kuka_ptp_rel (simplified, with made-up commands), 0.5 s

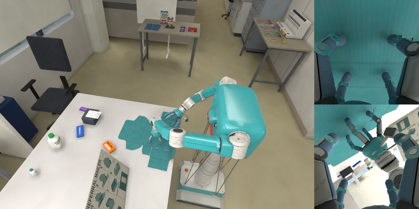R joints 26 27 -44 128 19 -68 26, 423 -36 1037, 61 56 -56, 41 38 83, 113, tips 0 -63 123, 63 0 123, 0 63 123, -63 0 123. L joints 85 15 -104 59 103 -60 11, 507 46 901, -1 -1 -100, -68 73 0, 90, tips 0 52 123, 51 0 123, 0 -52 123, -52 0 123. Torso joints 567. Base. Camera 379 832 2097, 12 -69 -71, -98 -19 2

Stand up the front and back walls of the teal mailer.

R: PTP_REL {A1 11.02, A2 -3.62, A3 -0.05, A4 -7.90, A5 13.17, A6 -18.58, A7 0.74}
L: PTP_REL {A1 -2.30, A2 20.16, A3 5.38, A4 14.86, A5 8.41, A6 3.28, A7 -0.81}
L: GRIP(58.5)
L: SET_thumb({thumb_x 0.0, thumb_y -8.4, thumb_z 0.1})
L: SET_index({index_x -18.4, index_y 0.0, index_z 0.1})
L: SET_middle({middle_x 0.0, middle_y 18.0, middle_z 0.1})
L: SET_ring({ring_x 18.2, ring_y 0.0, ring_z 0.1})
